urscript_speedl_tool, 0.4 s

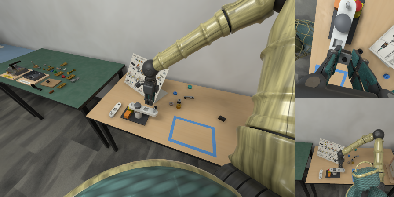R 13 517 499, -1 100 1, 36 -1 93, 27. Base. Head -16 45. Camera 698, 0 71 71, 100 0 0

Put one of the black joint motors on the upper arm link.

speedl(in_tool([0.033, -0.060, 0.056, 0.00, 0.01, -0.02]), a=5)
rq_move(213)
set_base([0.000, 0.000, 0.000])
set_head([0.00, 0.00])
